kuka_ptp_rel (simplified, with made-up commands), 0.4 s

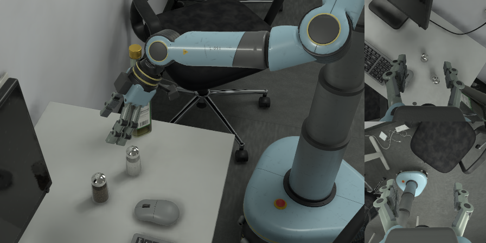R joints 29 0 86 0 -115 0, 516 -241 1099, 0 0 -100, 0 -100 0, 104. L joints -4 47 79 23 -52 48, 425 650 994, 40 40 -83, 71 -70 0, 75. Torso joints 702. Camera -50 1356 1870, 27 -65 -71, -91 -41 2

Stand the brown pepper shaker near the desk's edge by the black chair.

R: PTP_REL {A1 -0.09, A2 -0.03, A3 0.09, A4 -0.03, A5 0.04, A6 0.00}
SET_torso({t1 -30.7})
